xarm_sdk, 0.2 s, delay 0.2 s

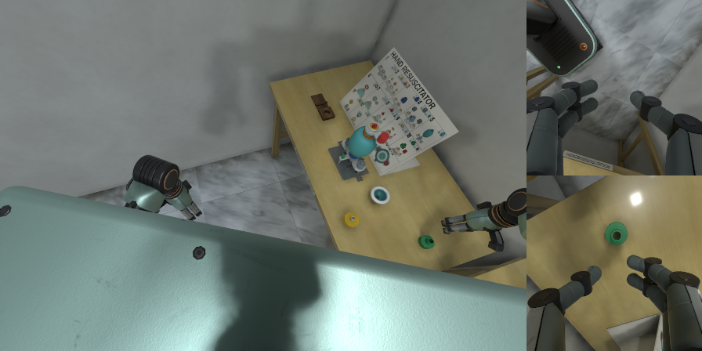R 378 -557 872, 0 0 -100, -12 99 0, 28, tips 0 -23 146, 12 22 147, -12 22 147. L 271 278 919, 0 0 -100, 62 79 0, 36, tips 0 27 145, 12 -27 147, -12 -26 146. Base. Camera 111 10 1605, 41 8 -91, 20 -98 0
right.set_servo_cartesian([377.9, -556.7, 872.0, 179.8, -0.1, -173.2])
right.set_gripper_position(191)
right.move_thumb(0.0, -23.2, 145.7)
right.move_index(11.5, 22.2, 146.9)
right.move_middle(-11.5, 22.2, 146.7)
left.set_servo_cartesian([270.7, 277.8, 918.8, -180.0, -0.1, 141.9])
left.set_gripper_position(245)
left.move_thumb(0.0, 26.9, 145.0)
left.move_index(11.5, -26.6, 146.6)
left.move_middle(-11.5, -26.3, 146.4)
base.move(0.0, 0.0, 0.0)

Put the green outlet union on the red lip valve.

right.set_servo_cartesian([364.9, -555.3, 825.9, 180.1, -0.2, -165.3])
right.set_gripper_position(190)
right.move_thumb(0.0, -23.2, 145.9)
right.move_index(11.5, 21.8, 147.1)
left.set_servo_cartesian([270.8, 278.4, 918.6, -179.9, -0.1, 141.9])
left.move_thumb(0.0, 26.8, 145.0)
left.move_index(11.5, -26.7, 146.6)
left.move_middle(-11.5, -26.4, 146.3)
base.move(-0.1, -0.3, 0.0)
